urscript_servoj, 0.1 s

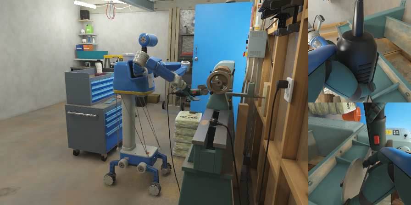R joints 107 88 -125 119 -15 6 52, 577 -227 985, 71 1 -71, -1 100 1, 64, tips 15 -6 124, 15 101 125, 6 45 63. L joints 83 51 -90 138 15 -61 23, 479 -22 975, 80 6 -60, -5 100 4, 38, tips 25 -25 123, 19 -76 126, 9 -79 125. Torso joints 588. Base. Camera 837 -1998 1373, -31 92 -24, 95 32 1
servoj([1.8612, 1.5322, -2.1836, 2.0683, -0.2638, 0.1034, 0.9042]) # right
rq_move(85) # right
set_thumb([0.015, -0.006, 0.124]) # right
set_index([0.015, 0.101, 0.125]) # right
set_middle([0.006, 0.045, 0.063]) # right
servoj([1.4424, 0.8911, -1.5633, 2.4078, 0.2649, -1.0683, 0.4085]) # left
rq_move(155) # left
set_thumb([0.025, -0.025, 0.123]) # left
set_index([0.019, -0.076, 0.126]) # left
set_middle([0.009, -0.079, 0.125]) # left
set_torso([0.588])
set_base([0.000, 0.000, 0.0000])

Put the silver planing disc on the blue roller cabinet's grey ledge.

servoj([1.7016, 1.6975, -2.0300, 2.0877, -0.5069, 0.2132, 1.0414]) # right
rq_move(125) # right
set_thumb([0.016, 0.025, 0.125]) # right
set_index([0.016, 0.072, 0.128]) # right
servoj([1.4907, 0.8745, -1.5431, 2.3790, 0.3170, -1.0151, 0.3778]) # left
rq_move(195) # left
set_thumb([0.021, -0.063, 0.106]) # left
set_index([0.020, -0.064, 0.125]) # left
set_middle([0.004, -0.061, 0.120]) # left
set_torso([0.585])
set_base([0.000, 0.000, -0.0002])
